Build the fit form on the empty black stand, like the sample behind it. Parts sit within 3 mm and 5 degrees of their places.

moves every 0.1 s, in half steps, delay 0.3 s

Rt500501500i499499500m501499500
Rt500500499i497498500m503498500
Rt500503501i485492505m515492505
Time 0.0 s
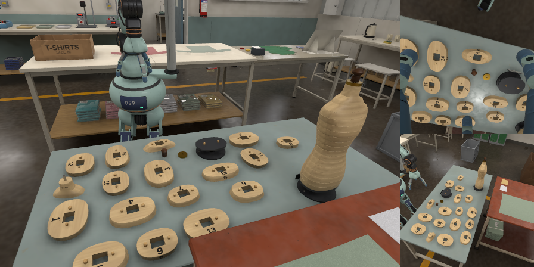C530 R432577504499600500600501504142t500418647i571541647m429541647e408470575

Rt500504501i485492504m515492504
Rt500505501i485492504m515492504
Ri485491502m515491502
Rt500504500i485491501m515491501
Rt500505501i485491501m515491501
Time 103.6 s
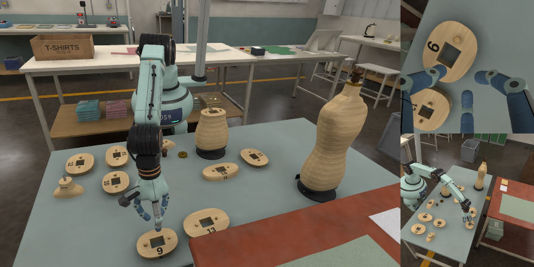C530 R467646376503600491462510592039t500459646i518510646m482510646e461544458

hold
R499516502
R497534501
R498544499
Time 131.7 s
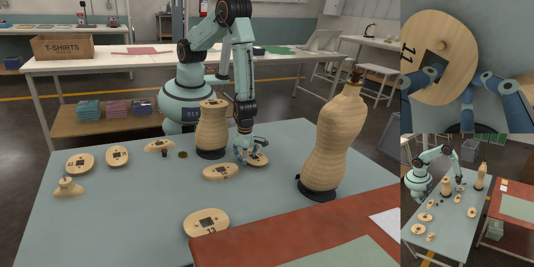C530 R549658469510599506411512457031t500456646i512507647m489507647e526514491

Rt500504500i495497497m506496497
Rt500514498i486491490m516490491
Rt500522495i478487482m524486483
Rt500523494i476486480m524486481
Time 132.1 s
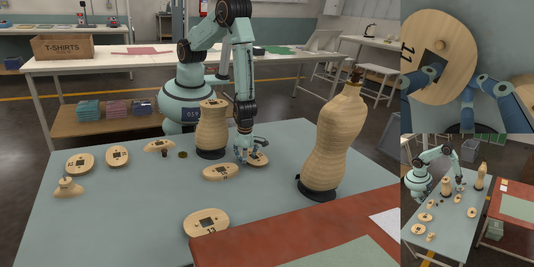C530 R549658469510599506411512457027t500454646i507505647m491506646e526514491

Rt500524494m524486481
R500498500m524486481
R500486500
R500470500499496502500
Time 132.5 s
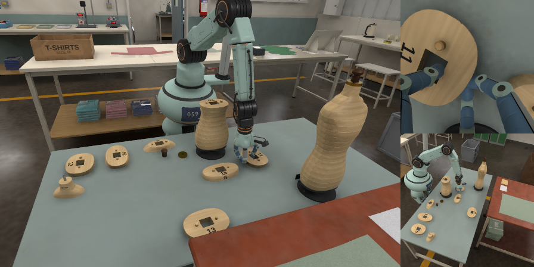C530 R549658469510599506411512457021t500457646i505503645m495503645e526514491

R500448500500490500500
R499428502500486500500
R499410502500480500500
R499398502500472500500
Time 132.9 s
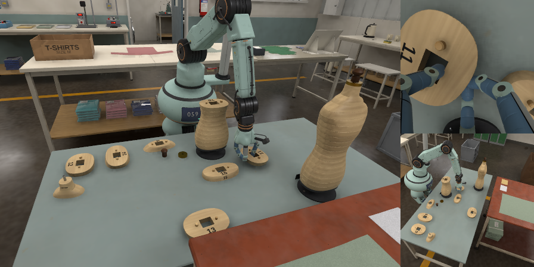C530 R549654469510599506411511455021t500458646i505503645m495503645e526512492

R499394502501468498500
R498390503503464499500
R497390505502460501500
R496392507502458501500
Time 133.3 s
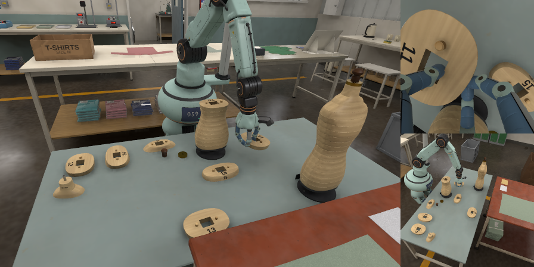C530 R549637469509599507419511443020t500458646i505503645m495503645e521499501

R493392508502458501500
R492392509501456498500
R490394513501454498500
R486394515502452501500
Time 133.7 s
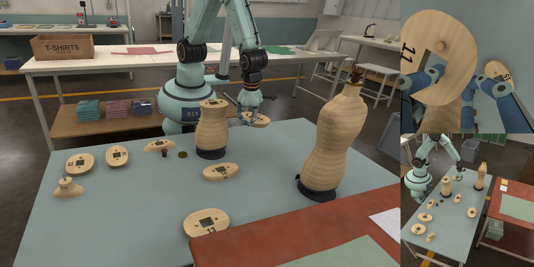C530 R548610470506599510441511420020t500458646i505503645m495503645e514486514

R480396518502454501500
R473400522502456501500
R461416526502460501500
R450434526502464501500
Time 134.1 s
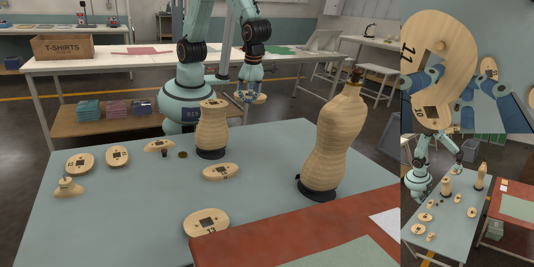C530 R545587473503599511472511405020t500458646i505503645m495503645e506477526

R440460518502468501500
R434486510502472501500
R434518498502474501500
R438542491502474501500
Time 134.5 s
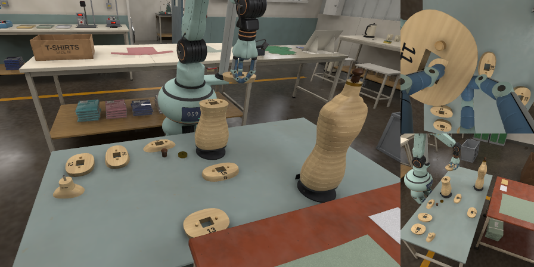C530 R535570479499599512501512401020t500458646i505503645m495503645e498472539

R451562489499476502500
R467572490499480502500
R481568493499484502500
R490556497500488500500
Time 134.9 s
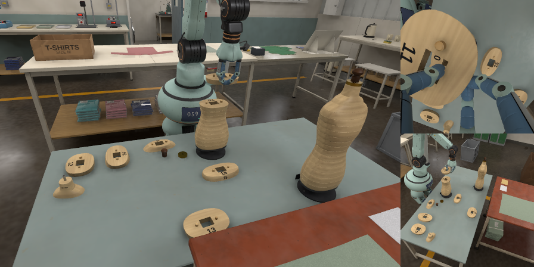C530 R523574479497599512518513402020t500458646i505503645m495503645e495471542

R497538501500492500500
R500522500
R500510500
hold
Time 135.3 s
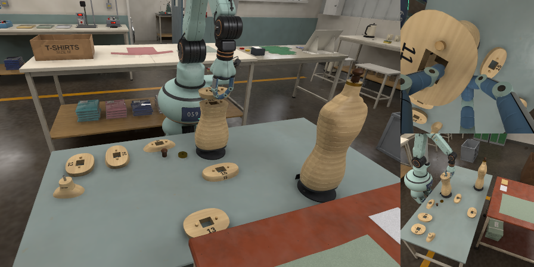C530 R518589477495599512531512406020t500458646i505503645m495503645e497473535

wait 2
R500502500502500501500
R503506499503500502500
R503508499503500502500
R503508499
